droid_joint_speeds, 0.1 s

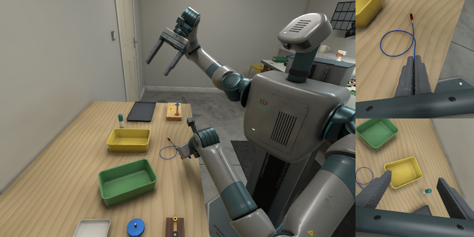R joints 50 106 4 134 -71 90 13, 375 -460 1194, 66 -4 -75, 36 -87 35, 96. L joints 62 5 -70 116 -104 73 10, 374 -232 870, -22 -66 -72, -97 10 21, 2. Torso joints 596. Camera 793 267 1403, -52 -70 -49, -81 58 3

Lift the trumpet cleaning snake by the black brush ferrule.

[-0.14, 0.10, 0.21, -0.03, 0.20, -0.09, -0.07, 0.34, 0.10, -0.12, 0.22, -0.03, 0.17, 0.10, 0.80, 1.00, 0.000]
